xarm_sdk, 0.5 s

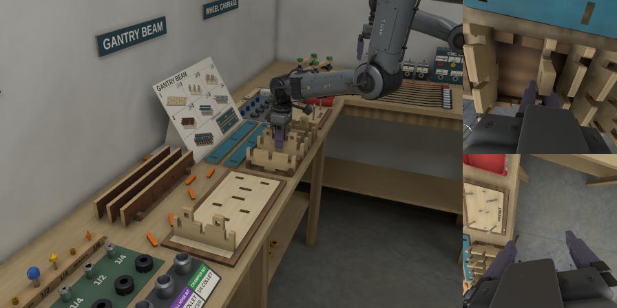R 534 -197 1125, 0 0 -100, -43 -90 0, 94. L 411 300 908, 1 -1 -100, 63 -77 1, 18. Base. Camera -703 1037 1551, 80 -39 -46, -44 -90 -1
right.set_servo_cartesian([533.8, -196.5, 1125.1, 180.0, 0.0, -25.8])
right.set_gripper_position(850)
left.set_servo_cartesian([411.1, 299.7, 907.9, 179.5, 0.0, 39.4])
left.set_gripper_position(166)
base.move(0.0, 0.0, 0.0)

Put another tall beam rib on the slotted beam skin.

left.set_servo_cartesian([410.8, 300.5, 921.4, 179.5, 0.0, 39.4])
left.set_gripper_position(3)
base.move(0.0, -0.2, 0.0)
